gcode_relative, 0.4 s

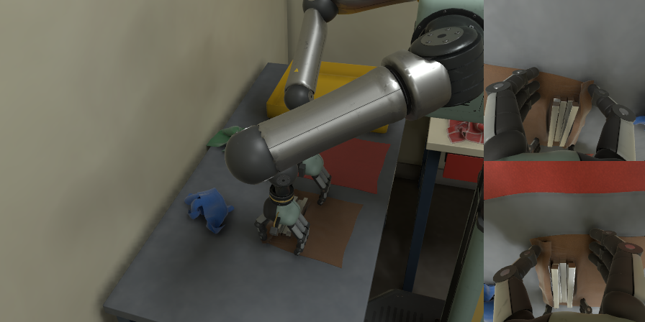R 382 -25 19, 3 1 -100, -100 -1 -3, 79, tips 0 -49 145, 23 48 147, 0 48 147, -23 48 147. L 393 175 20, 3 0 -100, 100 1 3, 78, tips 0 48 145, 23 -47 147, 0 -48 147, -23 -48 147. Base. Camera 96 1051 998, 32 -72 -61, -93 -35 -7

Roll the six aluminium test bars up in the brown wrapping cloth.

T1 G91 G1 X8.1 Y-1.0 Z-0.6 A-0.2 B0.7 C0.0 S113.0
T1 M100 (thumb) 0.0 -7.3 0.1
T1 M100 (index) 0.0 7.8 0.1
T1 M100 (middle) 0.0 13.2 -1.8
T1 M100 (ring) 0.0 14.2 -1.8
T2 G91 G1 X8.1 Y0.9 Z-0.6 A-0.1 B0.8 C-0.1 S114.6
T2 M100 (thumb) 0.0 8.7 -0.8
T2 M100 (index) 0.0 -15.7 -1.9
T2 M100 (middle) 0.0 -14.6 -1.8
T2 M100 (ring) 0.0 -9.7 -0.8
